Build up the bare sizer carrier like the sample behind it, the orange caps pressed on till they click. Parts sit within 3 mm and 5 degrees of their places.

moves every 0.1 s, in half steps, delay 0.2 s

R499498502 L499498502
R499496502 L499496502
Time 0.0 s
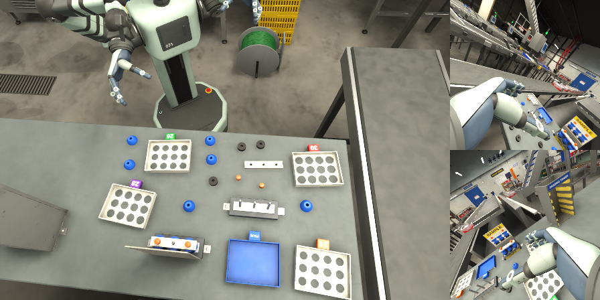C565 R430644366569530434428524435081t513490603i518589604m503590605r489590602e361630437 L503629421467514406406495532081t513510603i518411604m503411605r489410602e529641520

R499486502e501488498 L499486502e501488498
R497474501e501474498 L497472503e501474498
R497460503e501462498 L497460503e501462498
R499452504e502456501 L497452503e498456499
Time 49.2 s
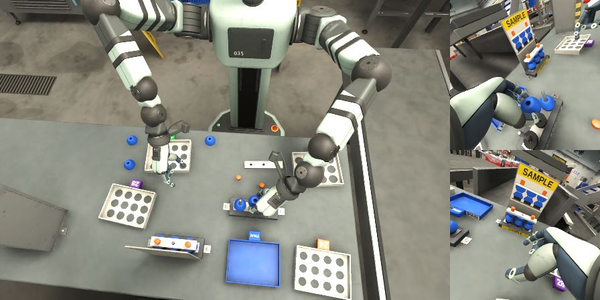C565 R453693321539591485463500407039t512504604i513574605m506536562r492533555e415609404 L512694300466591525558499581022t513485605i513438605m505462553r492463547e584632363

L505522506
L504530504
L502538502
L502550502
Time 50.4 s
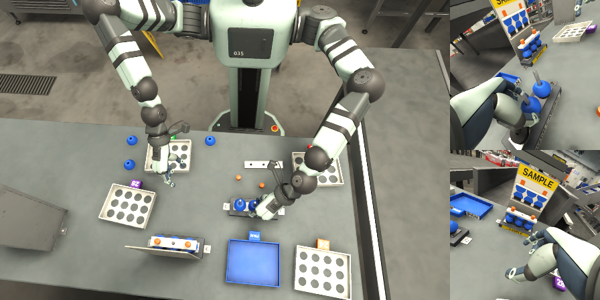C565 R453693321539591485463500407039t512504604i513574605m506536562r492533555e415609404 L512710300466591525558499581022t513485605i513438605m505462553r492463547e583641361

Lt501500500i500501500
Lt500501500i500499500
hold
L500500502t499501500i500499500
Li500499500
L500490502t499505500i500495500
L500474502t500507500i500492500m500501504r500501504
L500446502t500508500i500491500m500500505
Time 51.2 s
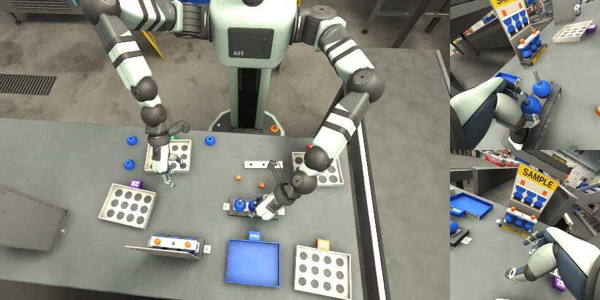C565 R453693321539591485463500407039t512504604i513574605m506536562r492533555e415609404 L512710300466591525558499581026t513488605i512436605m505462553r492463547e583641361

L500416502500500500500m500500506r500501504
L494410519500498500500m500500505r500501504
R500498504 L479428546500494500500m500500504r500501504
L465460572500492500500m500500503r500501504
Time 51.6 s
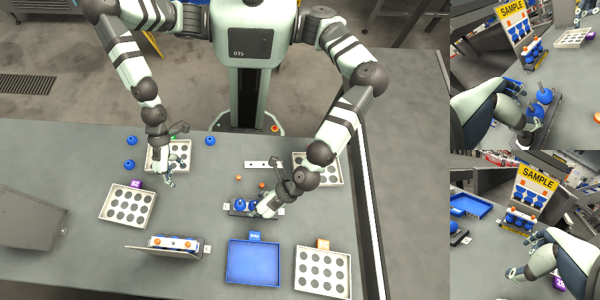C565 R453693321539591485463500407039t512504604i513574605m506536562r492533555e415609404 L512697300466591525558499581038t512496605i512426605m505463559r492465551e585632364

L457490587500490500500
L452510595500490500500
L452522595500490500500
L451528593500490500500
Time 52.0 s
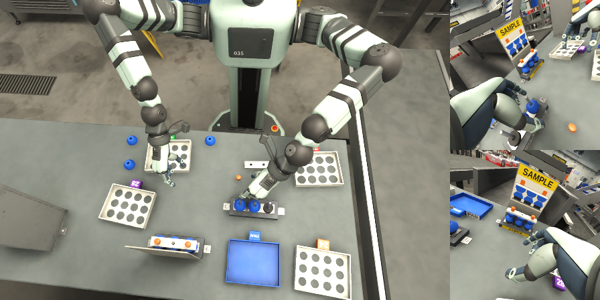C565 R453693322539591485463500407039t512504604i513574605m506536562r492533555e415609404 L503691318465591523552499585039t513496605i512426605m505463562r492466555e588625367

L453534591500490500500
L453538591500490500500
L453542591500490500500
L453542591498490500500
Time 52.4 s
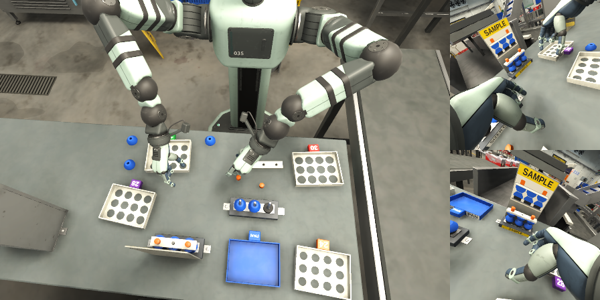C565 R453693322539591485463500407039t512504604i513574605m506536562r492533555e415609404 L492698337463591520545499589039t513496605i512426605m505463562r492466556e583624366

L453542589498488500500
L456540585500490500500
L462534576500492500500
L472524559500494500500
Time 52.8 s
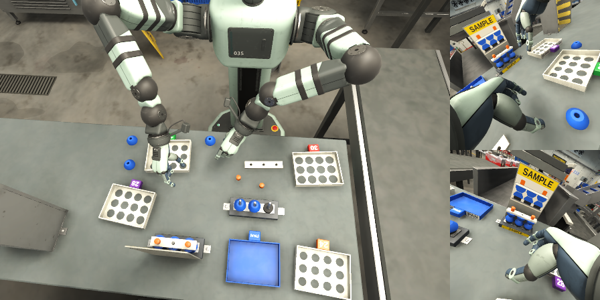C565 R453693322539591485463500407039t512504604i513574605m506536562r492533555e415609404 L482708356462591516538500592039t513496605i512426605m505463562r492466556e567625364

L486514536500496500500
L495506515
L501502506
hold
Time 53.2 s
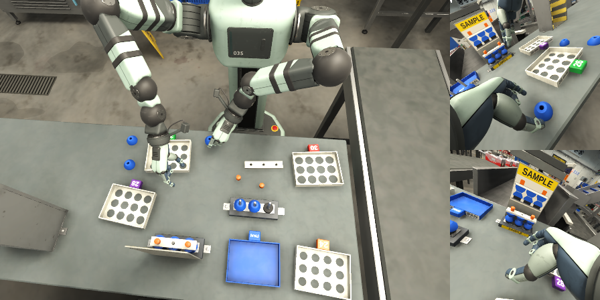C565 R452693322539591485463500407039t512504604i513574605m506536562r492533555e416609404 L478712364461591515535500593039t513496605i512426605m505463562r492466556e556626364

hold
hold
L498508504t500498500i500504500
L494520505498500500500t500496500
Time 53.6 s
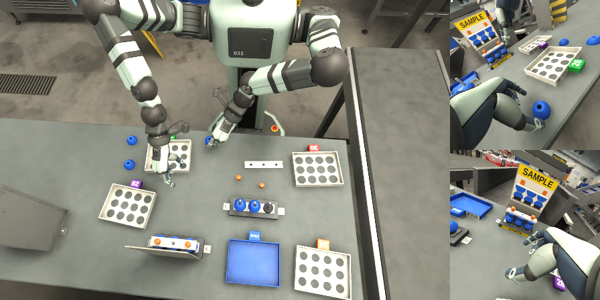C565 R453693322539591485463500407039t512504604i513574605m506536562r492533555e416609404 L477712364461591515535499594039t513496605i512426605m505463562r492466556e556626364

L491530507
L489530509t500497500
L491526507t500498500i500504500
L496516504500498502500t500501500i500501500
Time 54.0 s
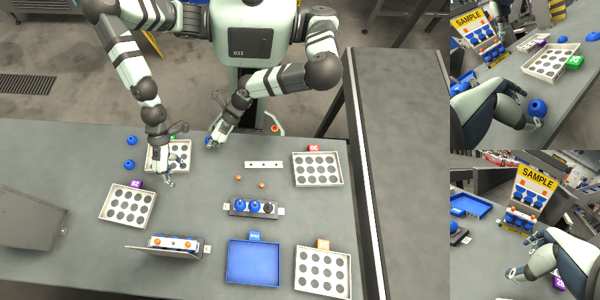C565 R453693322539591485463500407039t512504604i513574605m506536562r492533555e415609404 L475717365461591515536500593034t513493605i512430605m505463562r492466556e552630363

L500508504t500500499i500501500
Lt500499500i500498500
hold
L500502502
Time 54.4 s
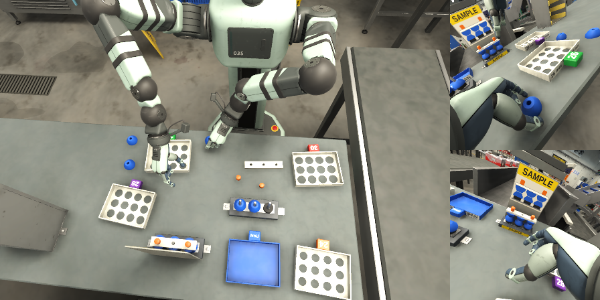C565 R453693322539591485463500407039t512504604i513574605m506536562r492533555e416609404 L475720365460591514535500594033t513492605i513430605m505463562r492466556e551632363

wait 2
L500502502502502500500t500498500i500502500
L498502502504504498500t500495500i500505500
Lt500492500i500509500
L502502504t500490500i500511500
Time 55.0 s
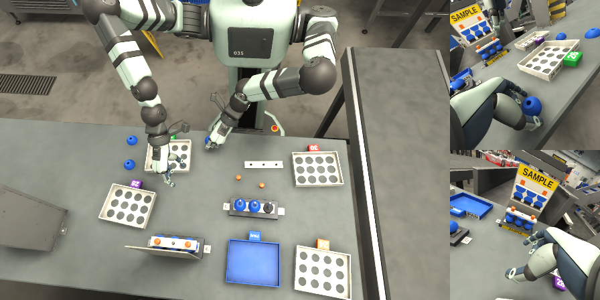C565 R453693322539591485463500407039t512504604i513574605m506536562r492533555e416609404 L474720365461591516536499593031t513490605i512431605m505463562r492466556e551632363

Lt500489500i500512500
Lt500498500i500505500
L503496506t500497499i501505499m500500499r500500499
L503490506t500493498i501510498m500500497r500500497
